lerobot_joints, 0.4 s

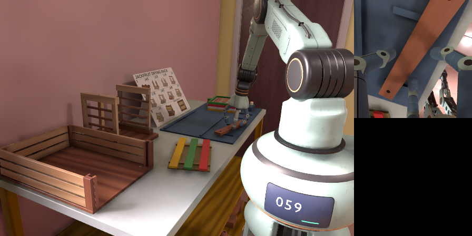R joints 150 60 86 17 32 121, -520 -326 844, -5 -16 -99, 25 95 -17, 60, tips 0 -38 147, 33 19 147, -33 19 147. Torso joints 318. Base. Camera 719 -4 1253, -85 -43 -30, -46 89 2
{"j1.pos": 149.9, "j2.pos": 60.2, "j3.pos": 85.6, "j4.pos": 16.8, "j5.pos": 31.9, "j6.pos": 121.0, "grip.pos": 42, "thumb_x.pos": 0.0, "thumb_y.pos": -38.0, "thumb_z.pos": 146.8, "index_x.pos": 33.2, "index_y.pos": 19.2, "index_z.pos": 146.8, "middle_x.pos": -33.0, "middle_y.pos": 19.0, "middle_z.pos": 146.6, "t1.pos": 318.4, "forward.pos": 0.0, "left.pos": 0.0, "turn_left.pos": 0.0}

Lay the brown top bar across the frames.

{"j1.pos": 149.8, "j2.pos": 61.8, "j3.pos": 85.2, "j4.pos": 17.4, "j5.pos": 30.7, "j6.pos": 120.4, "grip.pos": 42, "thumb_x.pos": 0.0, "thumb_y.pos": -38.1, "thumb_z.pos": 146.7, "index_x.pos": 33.3, "index_y.pos": 19.2, "index_z.pos": 146.8, "middle_x.pos": -33.1, "middle_y.pos": 19.0, "middle_z.pos": 146.5, "t1.pos": 318.4, "forward.pos": -0.2, "left.pos": 0.0, "turn_left.pos": 0.0}
